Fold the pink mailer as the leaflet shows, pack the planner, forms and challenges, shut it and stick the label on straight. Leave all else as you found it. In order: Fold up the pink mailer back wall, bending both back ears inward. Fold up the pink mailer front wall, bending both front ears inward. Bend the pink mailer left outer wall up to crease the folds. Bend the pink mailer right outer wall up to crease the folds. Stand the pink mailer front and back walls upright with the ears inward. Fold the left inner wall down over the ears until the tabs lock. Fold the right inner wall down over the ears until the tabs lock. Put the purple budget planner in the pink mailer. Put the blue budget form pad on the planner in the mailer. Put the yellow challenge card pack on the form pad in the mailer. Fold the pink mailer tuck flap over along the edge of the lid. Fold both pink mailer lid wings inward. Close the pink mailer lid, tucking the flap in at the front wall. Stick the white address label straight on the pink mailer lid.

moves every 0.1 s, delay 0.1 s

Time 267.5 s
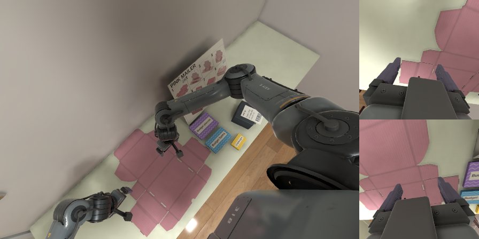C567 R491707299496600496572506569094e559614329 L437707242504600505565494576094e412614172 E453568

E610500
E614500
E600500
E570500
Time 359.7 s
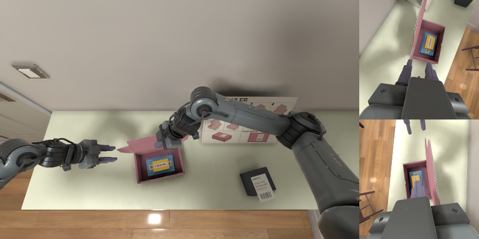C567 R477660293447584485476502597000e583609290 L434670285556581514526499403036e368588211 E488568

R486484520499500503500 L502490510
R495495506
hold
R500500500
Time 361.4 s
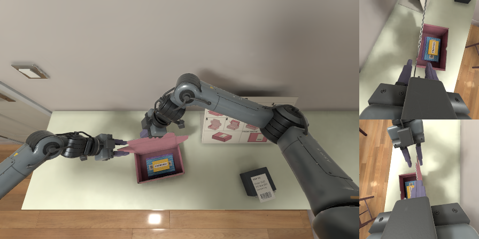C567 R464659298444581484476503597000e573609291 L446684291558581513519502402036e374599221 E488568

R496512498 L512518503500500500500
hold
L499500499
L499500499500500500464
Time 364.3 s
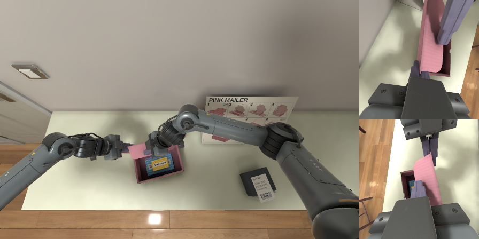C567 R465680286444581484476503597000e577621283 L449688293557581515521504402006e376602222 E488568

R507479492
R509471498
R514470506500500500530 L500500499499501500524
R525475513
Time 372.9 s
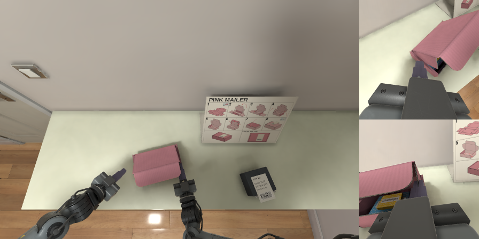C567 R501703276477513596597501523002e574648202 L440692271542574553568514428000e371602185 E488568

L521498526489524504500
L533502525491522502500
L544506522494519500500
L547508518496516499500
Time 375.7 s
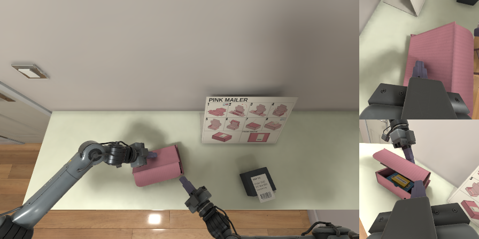C567 R501688260437524574559453565000e610639214 L473698286556582513522500403000e391623219 E488568

R451498493
R450500494500500500500e458518495
R466500496
R487500499
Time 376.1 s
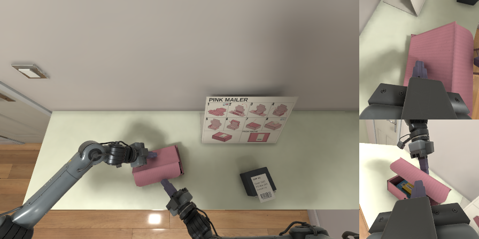C567 R481687258437524574558452566000e595645211 L472698286556582513522500403000e391623219 E488568

hold
hold
hold
R496506497500499500500 L500501495500499500500
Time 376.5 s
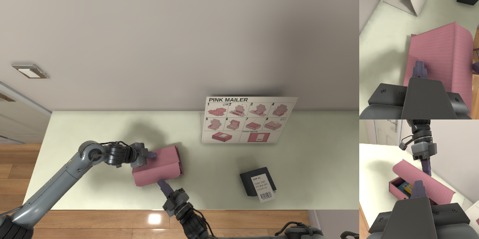C567 R481687258437524574558452566000e595645211 L473698286556582513522500402000e391623219 E488568

R493513495500498500500 L501501491
R493516498 L501502491500499500500
R497517505 L501503495
R498518508 L501503498
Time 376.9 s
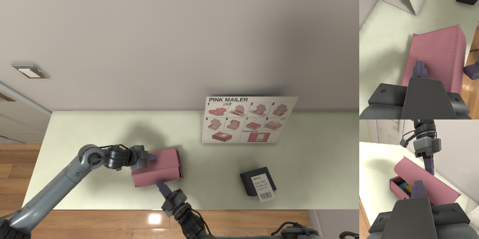C567 R479694257435524572557452567000e591646211 L473699283556582514524500403000e390623216 E488568

R498517508 L501503498
R498515507 L501504497
R498512507 L501504497
R498510508 L501504497
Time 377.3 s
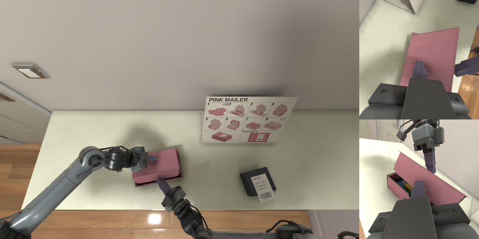C567 R478700260435524572557452567000e588647212 L473700282556582514524500403000e390624215 E488568

R498509509 L501504498
R498506506
R499502503 L501501499
hold
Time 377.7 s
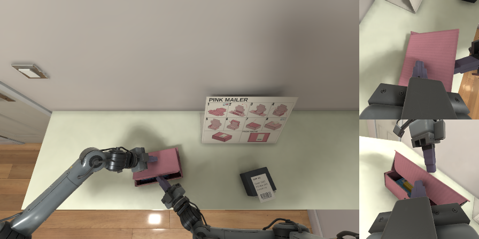C567 R477703262436524572557452567000e586648213 L473701282556582514524501403000e390624215 E488568

hold
R496504497500503500500 L500503495499503500500
R494508494500506500500 L500506491499506500500
R494510491 L500508491
R499510493 L501508494500502500500
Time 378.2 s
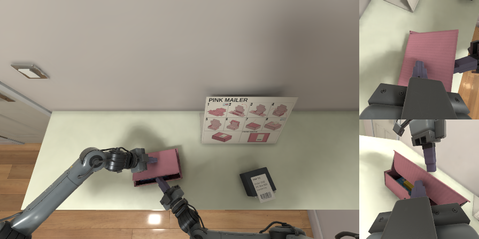C567 R476705260439524576560452564000e581648209 L473702280556582511519500402000e391624215 E488568

R501505497 L502506496
hold
L501503498
hold
R500499498500501500500 L501503498499501500500
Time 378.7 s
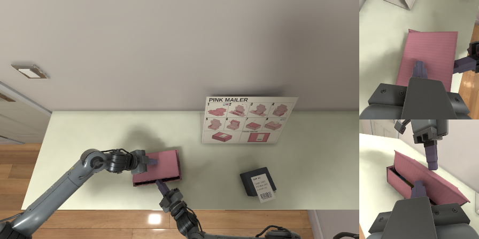C567 R476708259439525576560452564000e580649208 L473704279556582511518501402000e391624215 E488568

R504498485501503500500 L500504496499503500500
R509496472501505500500 L498505494500505500500
R519496476500504500500e508496486 L498508493500504500500
R527496489 L499510496
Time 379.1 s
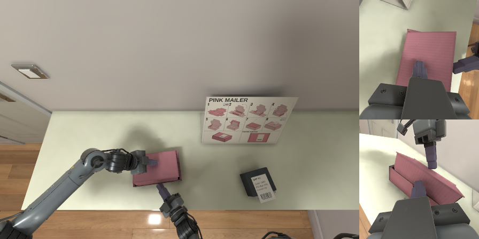C567 R479707251443524579563452561000e581647202 L472705278557582508513500401000e391624216 E488568

R532496498 L501510499
R531496496 L501510500
R530496495 L500510499
R530496496 L500508500
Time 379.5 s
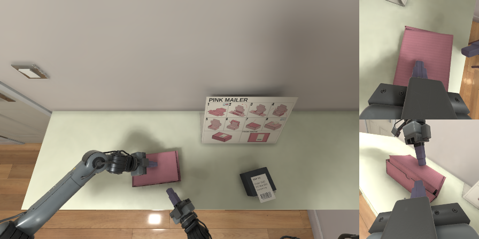C567 R492705249444524579563452560000e593644202 L472709277557582507513500401000e392626215 E488568

R530496497 L500506500
R528496497 L500506501
R518498498
L499503500
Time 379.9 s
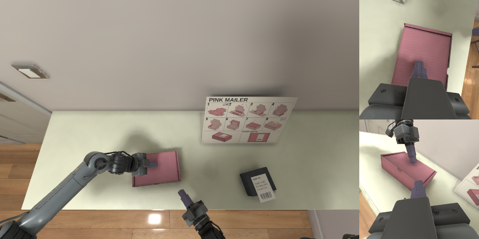C567 R504704247444525579563452560000e601641202 L473711277557582508513500401000e393626215 E488568

hold
hold
R521500495504499496530 L499492499
R543500491508498492500e524488502 L497482500499499501530
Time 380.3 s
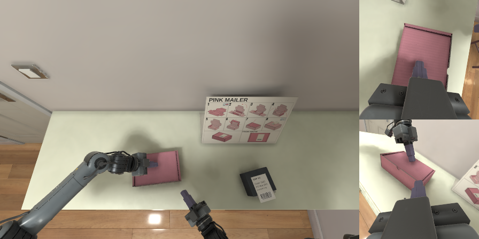C567 R506703247444524579563451560000e605640202 L472710277557582507513500401000e392626215 E488568

R552500489510498490500e527486503 L496481502497494501500
R549500490510498490500 L492487503495488501500
R548501489509498491500 L488493501494484501500
R549500489509498491500e521482490 L487495501493482501500e492494491
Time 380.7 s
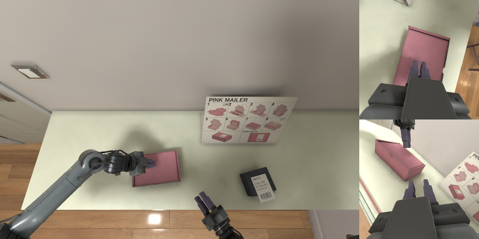C567 R528703242444521580552434554030e616633202 L470703277555583510525495403023e389623212 E488568

R549500490510498491500e519480484 L487496502493481501500
R549501490510497490500e516481483 L486497502493481502500
R549500489510498490500e513482482 L486497501493481502500
R550500490509498491500e509483479 L486496502493481501500
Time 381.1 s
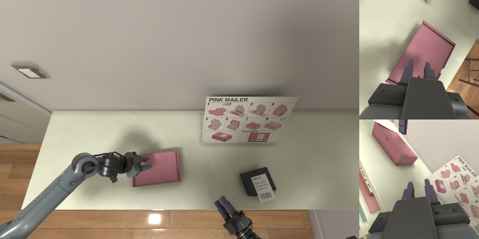C567 R551703238444517581539420545030e624625195 L464702278549586516552486416030e386622209 E488568

R549501490509498491500e506484479 L485497501492481501500
R549500490510498491500e501487478 L485497501492481502500
R548500489510498491500e497490478 L486497501493481502500
R548501489509498490500e494493478 L486497500493482502500
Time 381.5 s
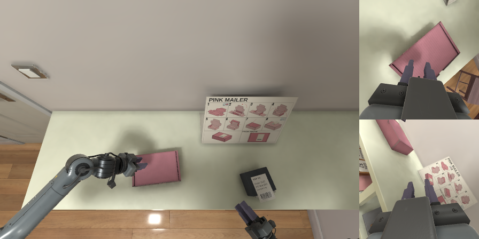C567 R573703233443513581526409533030e625619185 L457700278542589519575479437030e384621206 E488568

R548501490509498490500e489497478 L486497500493482502500
R549500491510498491500e482502479 L486496502493481501500
R549500491510498491500 L485497501493481501500
R548501490509498491500 L485497501493481502500
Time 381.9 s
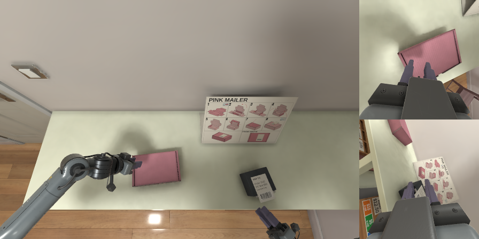C567 R595704228441510580511403520030e618619177 L451699279534592520590475464030e384620205 E488568

R545502492509498490500 L486497500492482502500
R539504496509499491500 L486497500492482501500
R518510509507499495500 L486497501493481501500
R497516520 L486497500493482502500
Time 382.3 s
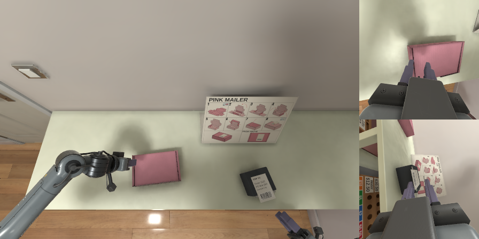C567 R613705225440508580497400507030e609628179 L444697278526595518596474494030e383619206 E488568

R492512518501500499500 L491498501496489501500
R497505508
L501501498
hold
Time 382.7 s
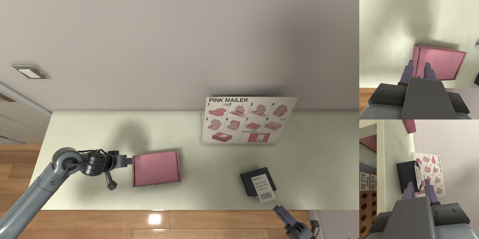C567 R611709230440507580496400506030e608631182 L441697279523596517597476508030e384619207 E488568

hold
hold
R491504512
R483507523
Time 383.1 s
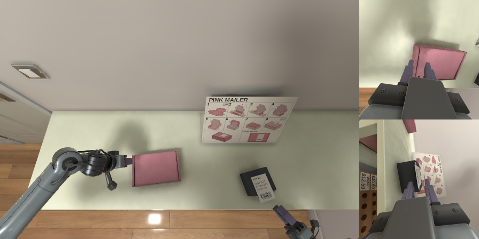C567 R611709231440507580495400506030e608631183 L441697279523596517597476508030e384619207 E488568

R482506525
R487503517
R494501508
R498500503
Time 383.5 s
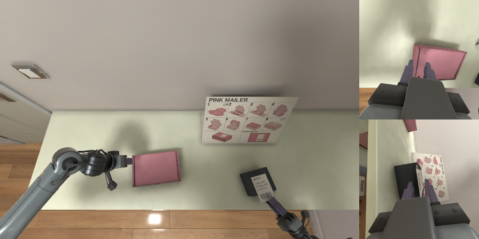C567 R604711240440507580496400506030e609632186 L441697279523596517597476508030e384619207 E488568

hold
R500500500500500500470
hold
hold
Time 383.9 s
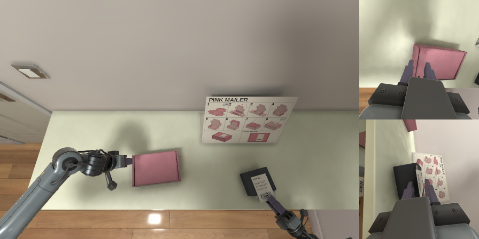C567 R604711241440507580496400506026e609632187 L441697279523596517597476508030e384619207 E488568

hold
hold
hold
hold
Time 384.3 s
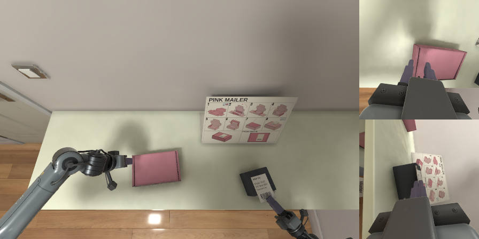C567 R604711241440506580497400506000e609632186 L441697279523596517597476508030e384619207 E488568

hold
R503478498e529474489
R504455495e555447484
R502449492e557439490
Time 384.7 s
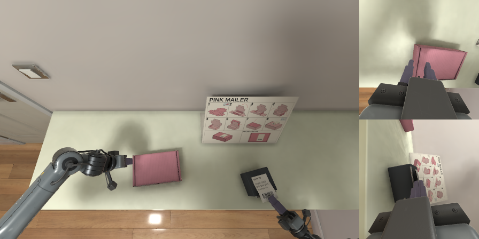C567 R604702240440507580496400506000e621621183 L441697279523596517597476508030e384619207 E488568

R492457495e544448499
R472475502500501500500
R457491507
R449500510500501501500
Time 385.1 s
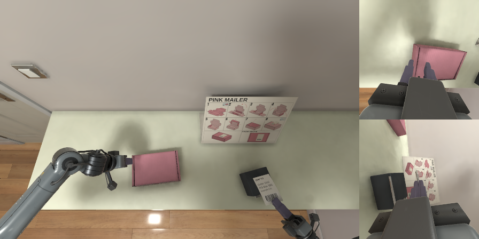C567 R594690240441508581496400506000e634606185 L441697279523596517597476508030e384619207 E488568

R447503511500502500500
R447504510e495515510
R446503510500501500500e492517509
R447503511500501500500e489519505
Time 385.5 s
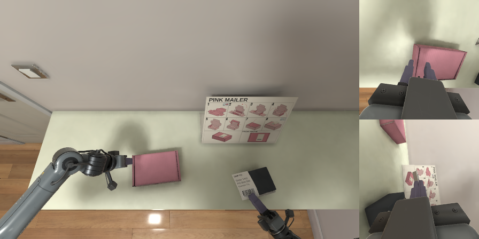C567 R573691245443507582496400506000e633610189 L441697279523596517597476508030e384619207 E488568

R447503510500501500500
R447503510500501500500
R447503511500501500500
R447504511500501500500
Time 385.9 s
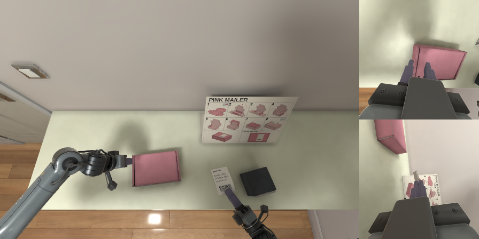C567 R549692249445507583496400506000e627619190 L441697279523596517597476508030e384619207 E488568

R447504510500502500500
R447503510
R447503510499501500500
R448503511500501500500
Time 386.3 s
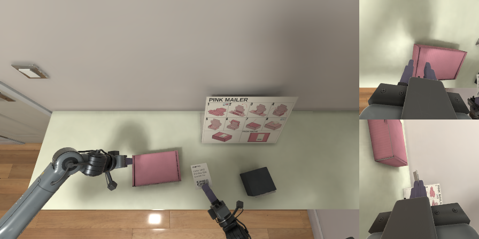C567 R522694255448507585496400506000e610633190 L441697279523596517597476508030e384619207 E488568

R447503510500501500500
R447504510500502500500
R447504510
R447503511499501500500
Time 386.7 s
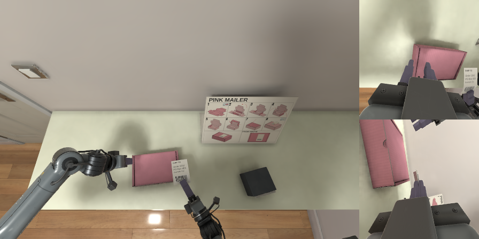C567 R498696259450506586497400505000e591642190 L441697279523596517597476508030e384619207 E488568

R448503511499502500500
R447503510
R450503509500501499500
R471502506
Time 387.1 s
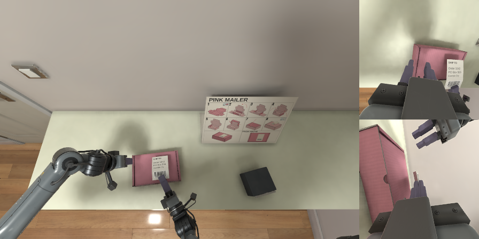C567 R478697263452507587497400506000e574645192 L441697279523596517597476508030e384619207 E488568

R491501502
hold
hold
R503509500500499501500 L518504505499499505500
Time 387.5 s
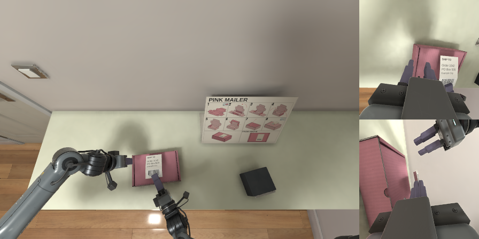C567 R473697264452507587496400506000e566646193 L441697279523596517597476508030e384619207 E488568

R505517501500498501500 L537509510498499509500
R506517502 L546510513499499510500
R501514500 L543510512499498511500e538515543
R499512499 L542510511499498511500e537504551
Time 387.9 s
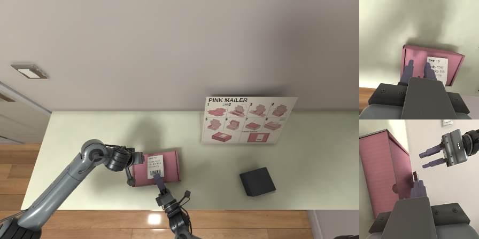C567 R474704264450506587497400506000e564646195 L459701283508599515599490511030e399628223 E488568

R501511501 L540511512499499510500e536496552
R501507501 L526517507499499506500e524495534
L510523502e511500511
L502522499e503503499
